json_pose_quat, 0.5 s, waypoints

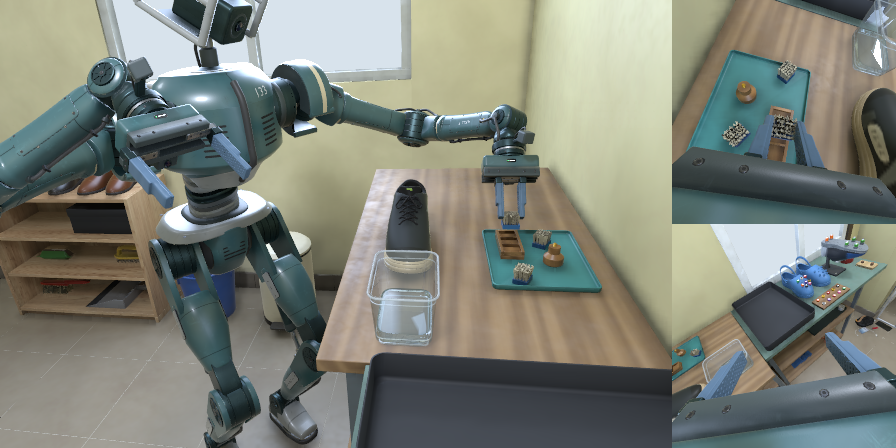R 484 -245 314, 83 15 -54, 18 -98 0, 110. L 546 369 87, 42 -49 -76, -75 -66 1, 29. Base. Camera 1065 -482 517, -72 55 -42, 63 77 -7
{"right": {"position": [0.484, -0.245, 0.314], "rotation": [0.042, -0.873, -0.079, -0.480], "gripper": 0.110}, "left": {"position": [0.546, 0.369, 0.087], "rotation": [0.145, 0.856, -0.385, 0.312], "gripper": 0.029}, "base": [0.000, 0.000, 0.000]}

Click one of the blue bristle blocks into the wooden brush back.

{"right": {"position": [0.484, -0.246, 0.313], "rotation": [0.042, -0.874, -0.081, -0.478]}, "left": {"position": [0.565, 0.351, 0.061], "rotation": [0.142, 0.853, -0.393, 0.311], "gripper": 0.000}}
